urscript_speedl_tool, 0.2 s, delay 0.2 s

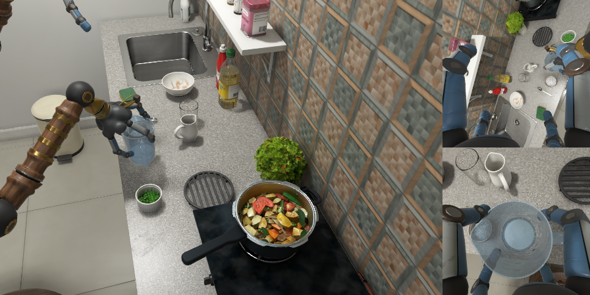R -268 924 1005, 46 84 28, -32 46 -83, 126, tips 0 -79 178, 67 2 179, 0 66 179, -64 1 179. L -349 508 1138, 71 69 -11, -25 11 -96, 195, tips 0 110 179, 110 0 179, 0 -110 179, -110 0 179. Camera 1876, 3 69 72, 100 -4 0

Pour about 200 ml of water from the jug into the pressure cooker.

speedl(in_tool([0.020, -0.034, -0.060, 0.00, 0.00, 0.00]), a=5) # right
rq_move(110) # right
set_thumb([0.000, 0.000, 0.000]) # right
set_index([0.000, 0.000, 0.000]) # right
set_middle([0.000, 0.000, 0.000]) # right
set_ring([0.000, 0.000, 0.000]) # right
speedl(in_tool([0.000, 0.000, 0.000, 0.00, 0.00, 0.00]), a=5) # left
rq_move(0) # left
set_thumb([0.000, 0.000, 0.000]) # left
set_index([0.000, 0.000, 0.000]) # left
set_middle([0.000, 0.000, 0.000]) # left
set_ring([0.000, 0.000, 0.000]) # left
